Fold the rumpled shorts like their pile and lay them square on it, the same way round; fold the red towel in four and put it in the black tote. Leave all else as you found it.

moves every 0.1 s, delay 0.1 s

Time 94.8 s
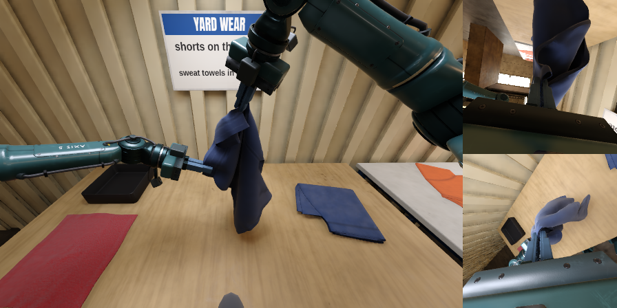C532 R506524351475587542581543459004e582514306 L483566349591541511490495599003e386526288 E500532

R505499499 L483477501503496513500e501461485
R505500500 L482476501503496514500e502466485
R504499500 L482477501502496514500e500474485
R504499500 L482477502503496513500e500480487
R505499500 L482477503503496513500e499485488
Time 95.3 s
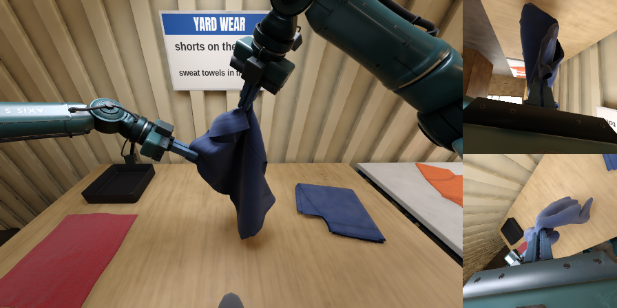C532 R508524351475587542581543459004e584514306 L474555349579559519485488598003e386512281 E500532

R505500500 L482476502503495514500e500487489
R506500500 L486472502505495514500e504481490
R507499499 L489468502506496515500e508478491
R508499499 L491467503506496516500e511478493
R508499500 L491467503506495515500
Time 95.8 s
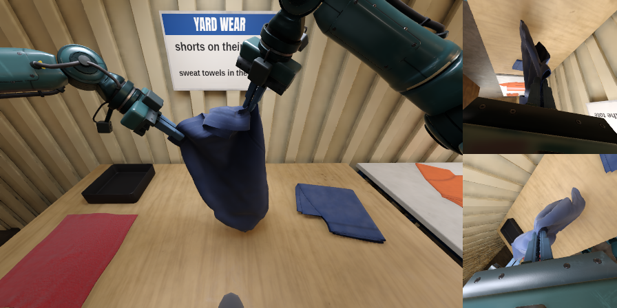C532 R511524351475587542581543459004e586514305 L467540350559575530482476595003e387502276 E500532

R508499500 L491466503507495515500
R507499499 L491469501507496514500e512482495
R505500500 L495480501504497509500e506493500
L498493501
R500500501
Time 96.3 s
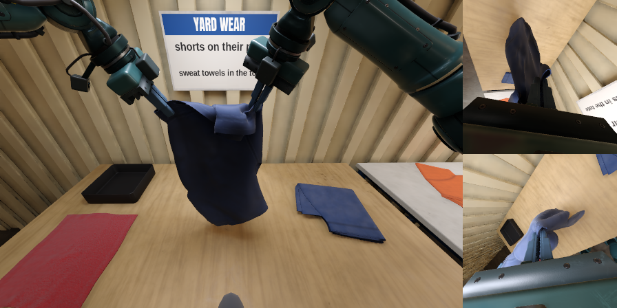C532 R514524351475587542581543460004e589515304 L463526351539583541482463591003e393493273 E500532

hold
hold
hold
hold
hold
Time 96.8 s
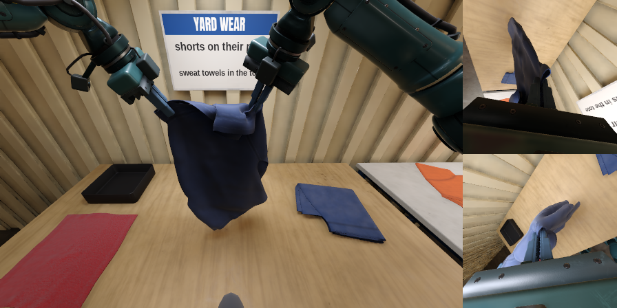C532 R514524351475587542581543460004e589515304 L463526351539583541482463591003e394493273 E500532

hold
hold
hold
hold
hold
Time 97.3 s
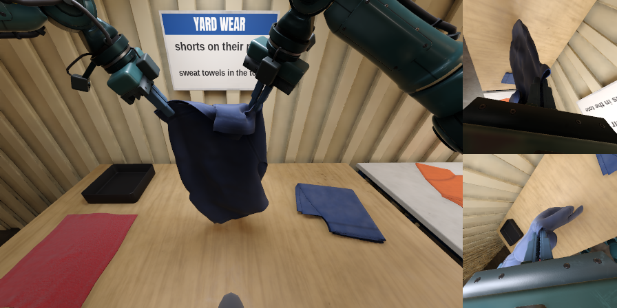C532 R514524351475587542581543460004e589515304 L463526351539583541482463591003e394493273 E500532

hold
hold
hold
hold
hold
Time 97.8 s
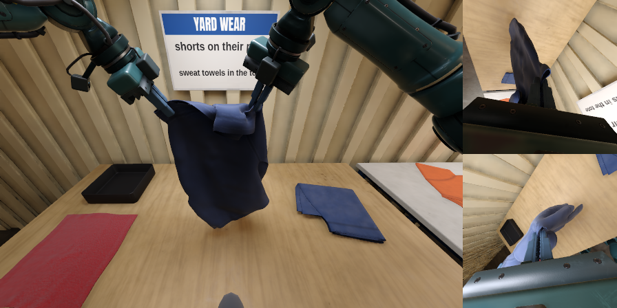C532 R514524351475587542581543460004e589515304 L463526351539583541482463591003e394493273 E500532

hold
hold
hold
hold
hold
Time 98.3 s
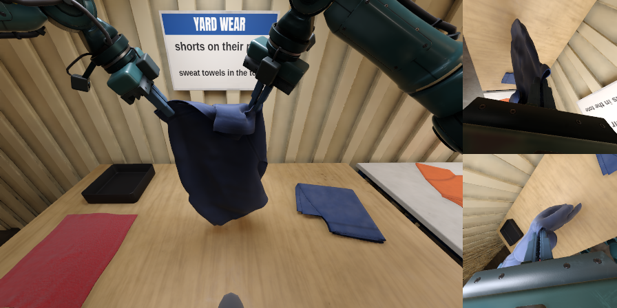C532 R514524351475587542581543460004e589515304 L463526351539583541482463591003e394493273 E500532

hold
hold
hold
hold
hold
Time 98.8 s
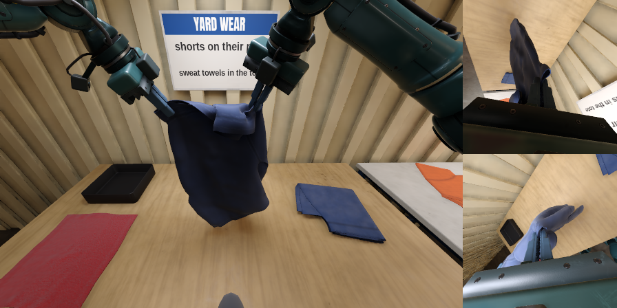C532 R514524351475587542581543460004e589515304 L463526351539583541482463591003e394493273 E500532

hold
hold
hold
hold
hold
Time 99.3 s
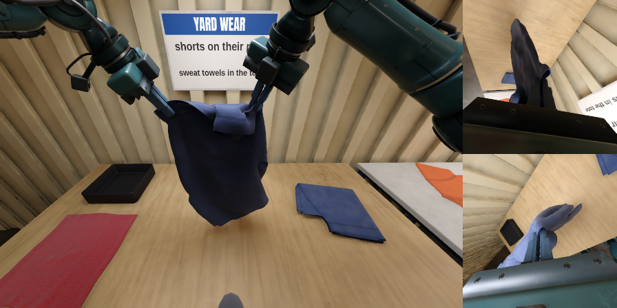C532 R514524351475587542581543460004e589515304 L463526351539583541482463591003e394493273 E500532

hold
hold
hold
hold
R500500500500500500540
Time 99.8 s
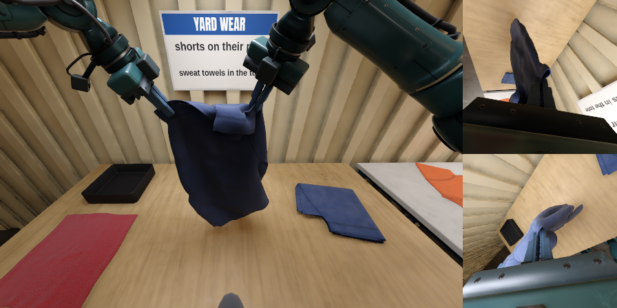C532 R514524351475587542581543460004e589515304 L463526351539583541482463591003e394493273 E500532

R500500500500500500540
R500500500500500500540
R500500499500500500534
hold
hold
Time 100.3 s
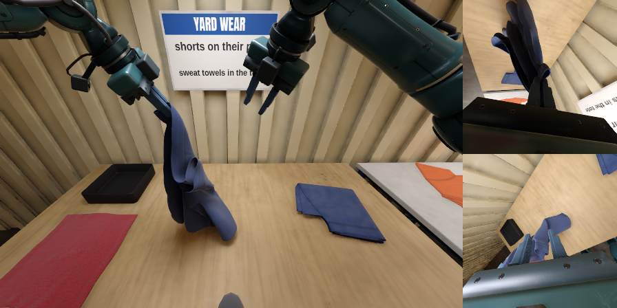C532 R514524351475587542581543459043e589515304 L463526351539583541482463591003e394493273 E500532

hold
hold
R506497499499501502510 L501496500502500500500
R519490496497502507500 L503487500504499501500
R531485493494503511511 L505478501505498501500
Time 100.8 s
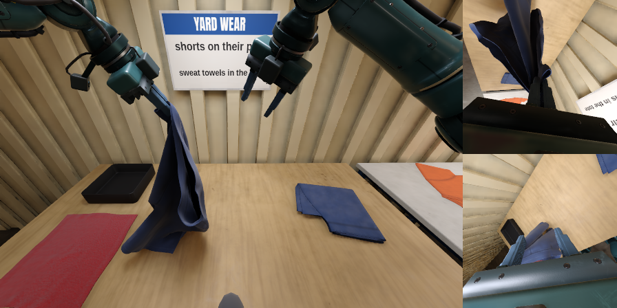C532 R516523351473587541579544458060e590516304 L463525351538582542482462591003e394493273 E500532

R537482492493503513500 L507474501506497501500
R532487494493504513519 L506477501506498501500
R519499497491506512500 L504484501504498500500
R509510498489507511500 L503490501502499499500
R506514499489508510500e513513494 L504493501502499499500
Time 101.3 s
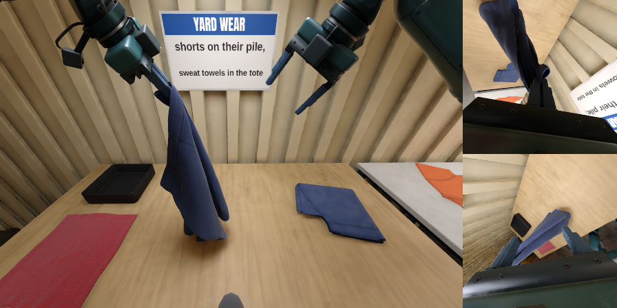C532 R530518348456584532564554445088e602521298 L466514352535579550479454586003e397488271 E500532

R506513499489508510500e513511493 L505493500502499500500
R507513498489508510500 L505492499503499500500
R507513498489508511500 L505492500
R506513499489508511500 L504492501502499499500
R506513499489508511500 L504492501502499499500
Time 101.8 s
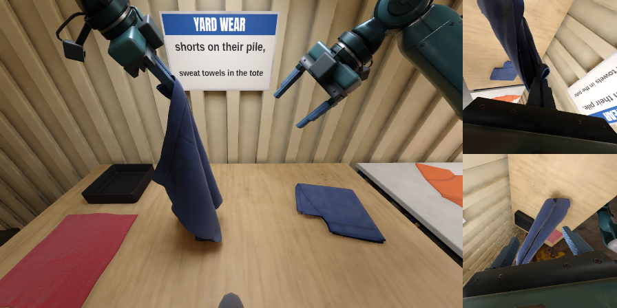C532 R534525347444580522543551426088e609528295 L468511352535577554478451584003e398487270 E500532

R507513499489508510500 L505492500502499500500
R507513499489508510500 L505492500502499500500
R506512499489508511500 L505492500503499500500
R507512499489509511500 L504492501
R507512499489509511500 L504492500502499499500
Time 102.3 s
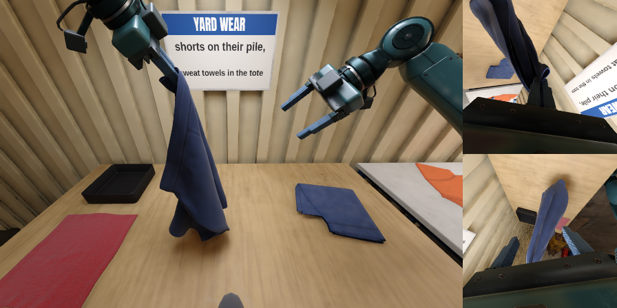C532 R537532347432571516521540411088e614536291 L471507352534575557476448582003e400485270 E500532

R507512499489508511500 L505492500502499499500
R507512499489507510500 L505492500503499500500
R507512500489508510500 L505492500
R507512500489508511500 L504492500502499499500
R507512500489508511500 L504492500502499499500
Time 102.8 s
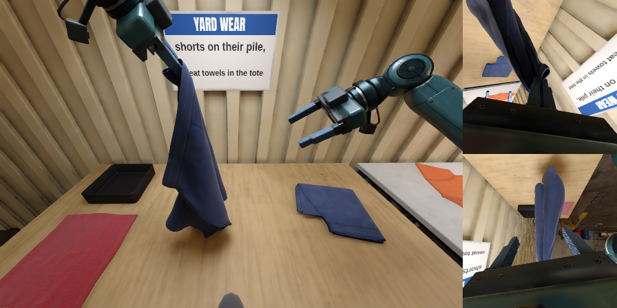C532 R541539347421560514500523403088e620543284 L473503353534572560475445580003e403483270 E500532

R507512500490508511500 L504492500502499500500
R504516500491506512500 L504493500502499500500
R498527501494501514500
R492537502498497516500e502522491
R490541502499496517500e499526493
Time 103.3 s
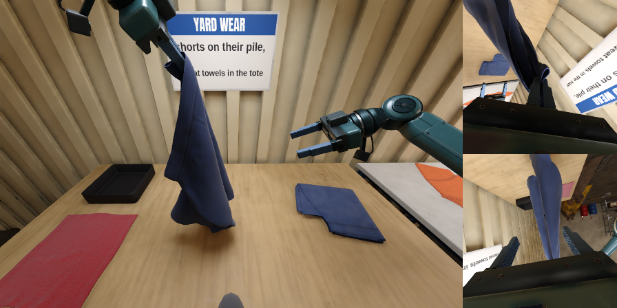C532 R541552347409539511490505401088e624553276 L475500353533571562474443578003e404481269 E500532

R490540502499496517500
R490540501499495517500 L500499500
R490540502499495517500e483541502
R490539502499495517500e475550502
R492534500499496514500e473547500
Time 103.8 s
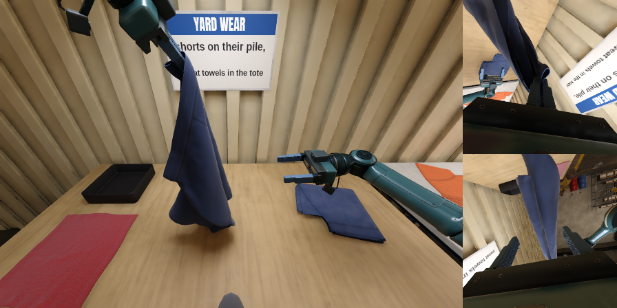C532 R536571348401510503497501400088e620568275 L475500353533571562473443578003e404481269 E500532

R496519500499498508500
hold
hold
hold
hold
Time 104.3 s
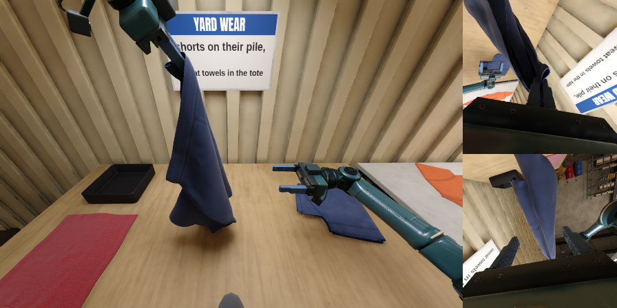C532 R535578348400500500500500400088e613581275 L475500353533571562473443578003e404481269 E500532

hold
R500499500
hold
hold
hold
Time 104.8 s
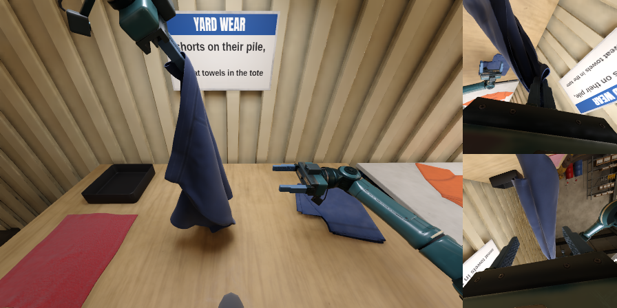C532 R535577348400500500500500400088e613581275 L475500353533571562473443578003e404481269 E500532

hold
hold
hold
hold
hold
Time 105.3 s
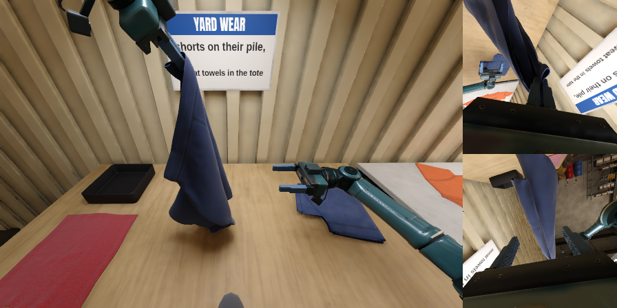C532 R535577348400500500500500400088e613581275 L475500353533571562473443578003e404481269 E500532

hold
hold
hold
hold
hold
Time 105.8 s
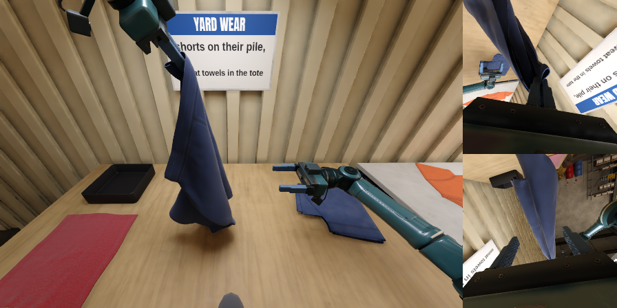C532 R535577348400500500500500400088e613581275 L475500353533571562473443578003e404481269 E500532

hold
hold
hold
hold
hold
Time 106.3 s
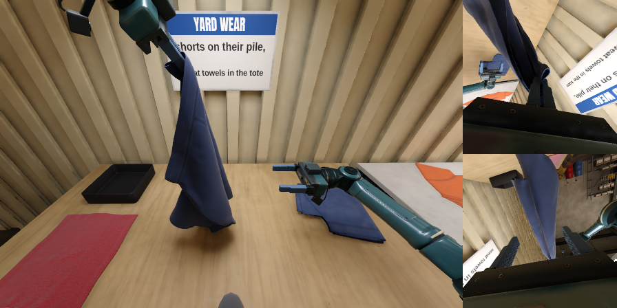C532 R535577348400500500500500400088e613581275 L475500353533571562473443578003e404481269 E500532

hold
hold
hold
hold
hold
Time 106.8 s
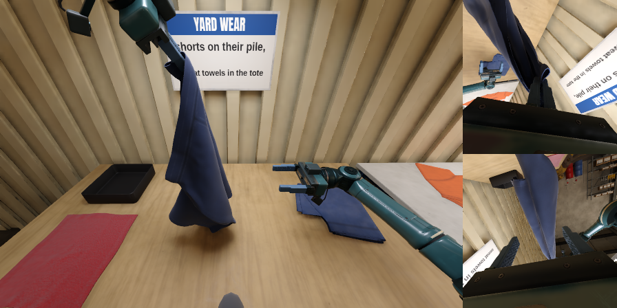C532 R535577348400500500500500400088e613581275 L475500353533571562473443578003e404481269 E500532

hold
hold
hold
hold
hold
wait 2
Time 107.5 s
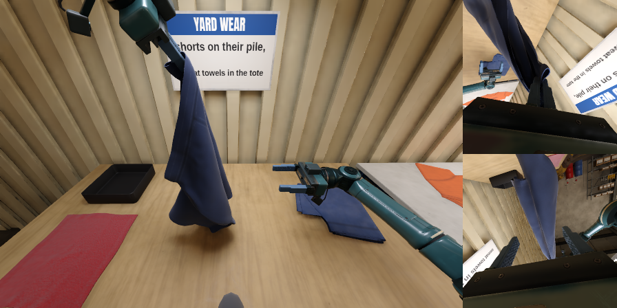C532 R535577348400500500500500400088e613581275 L475500353533571562473443578003e404481269 E500532

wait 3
L501499500
L502499499501502500500
L505500499501504501500e502498499
L508500499501506501500e504498499
L511499498502509502500e504498501
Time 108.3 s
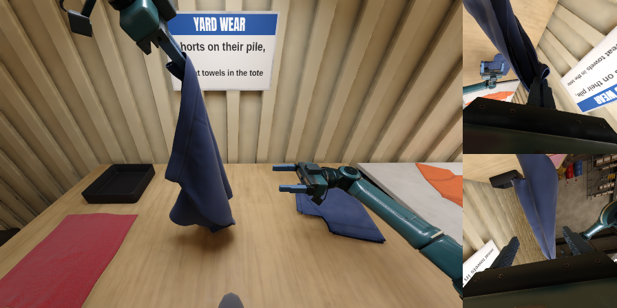C532 R535577348400500500500500400088e613581275 L476500353534571562476443578003e405481269 E500532

L514500498503511503500e504499503
L516500497503513504500e505498504
L519500497504515504500e507499504
L521499496505517504500e507498504
L522498496506519505500e508498505
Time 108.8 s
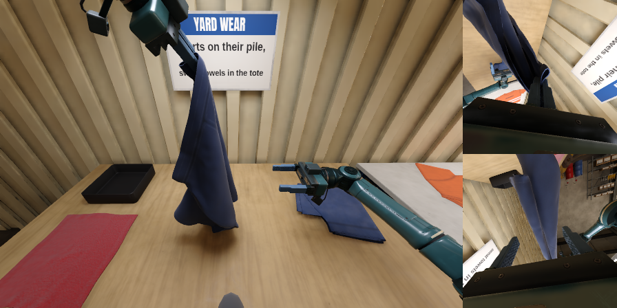C532 R535577348400500500500500400088e613581275 L484500352543570557497438578003e408480271 E500532

L523496495508520506500e509497505
L525496495509521506500e510497504
L526494495511522506500e511496503
L525491497514522506500e511496502
L523489497517522505500e510496500
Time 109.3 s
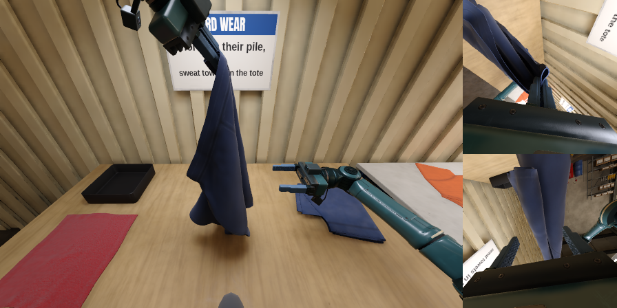C532 R535577348400500500500500400088e613581275 L497499349555567549531428562003e413478273 E500532

L522488498519521504500e508495498
L520486500521520503500e507495497
L517486502523518503500e505495495
L514485505525516501500e504495494
L510485507526513500500e502496493
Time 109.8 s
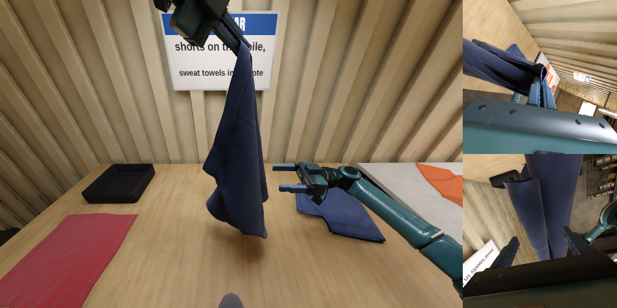C532 R535577348400500500500500400088e613581275 L508492349568555549554417518003e417476272 E500532

L506486509525509499500e501497493
L502487511524506498500e500497493
L499489512523503498500e500497495
L496492514522499498500e499498497
L494494514520496498500e498500499
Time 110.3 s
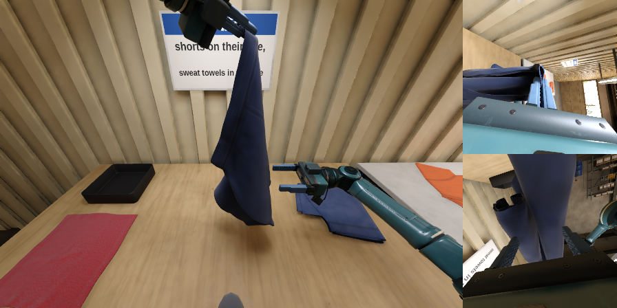C532 R535577348400500500500500400088e613581275 L511485355576529557552419472003e418474268 E500532

L491496515518494499500e497502501
L489499515516493499500
L488501515514492500500e493506508
L488502514513490500500e491508510
L486505514512489501500e489512514
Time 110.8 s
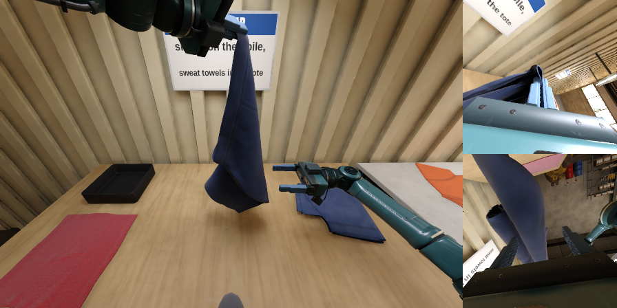C532 R535577348400500500500500400088e613581275 L506484363569508572555430454003e416475269 E500532

L486506512511489501500e487516517
L486506511509489501500e487518518
L487506510508490501500e489518517
L489506508507491502500e491516516
L490506507506492502500e492515514
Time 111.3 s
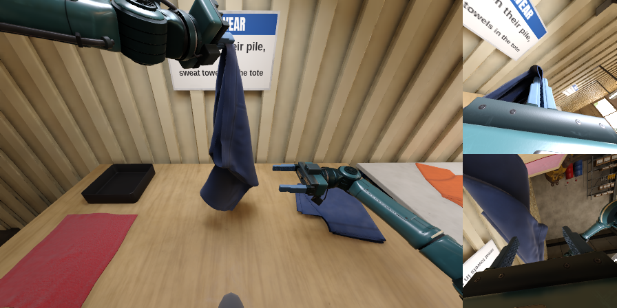C532 R535577348400500500500500400088e613581275 L498488369553496585566439456003e410483278 E500532

L491506505505493501500e494512512
L492505504504494501500e496510509
L494503503503495501500e497508507
L496503502e498506505
L498501501501498500500e499503502
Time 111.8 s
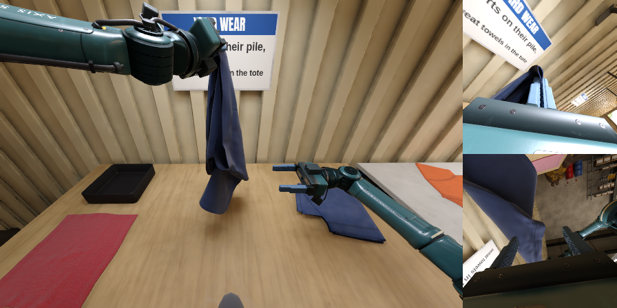C532 R535577348400500500500500400088e613581275 L493491372541490590573445460003e407490284 E500532

hold
hold
hold
hold
hold
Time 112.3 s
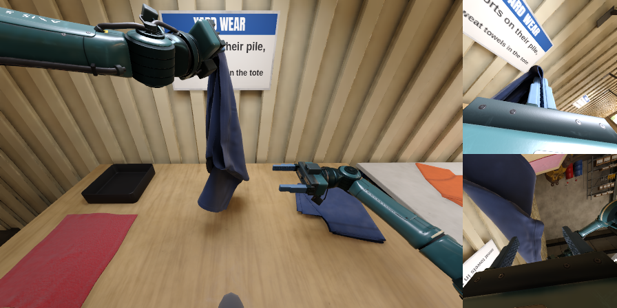C532 R535577348400500500500500400088e613581275 L493491373540490591574445461003e407490284 E500532

hold
hold
L499502503498496506500
L496504506496492512500
L496504506496490515500e521479489
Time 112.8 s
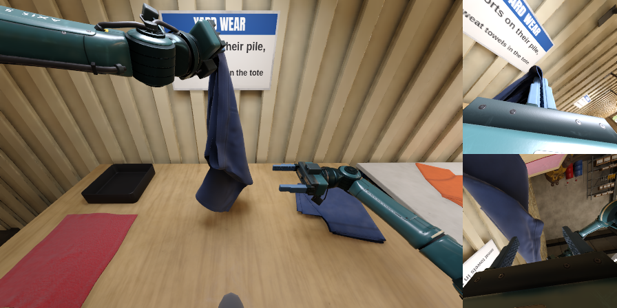C532 R535577348400500500500500400088e613581275 L493492373539492592576447463003e409488283 E500532

L495503506496489515500e519485494
R500500500 L494504507496489514500e518489498
L494503506495489514500e517492500
L495503506495489514500e517495502
L496503505496490514500e517496504
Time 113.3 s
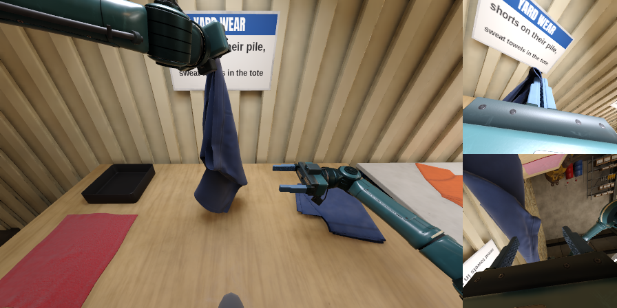C532 R535577348400500500500500400088e613581275 L490494377520509598593467484003e419481280 E500532

L495503505496490515500e519496503
L494503506496489515500e520497505
L495503506496489514500e519500507
L496503505496490513500e519500506
L497501502497494509500
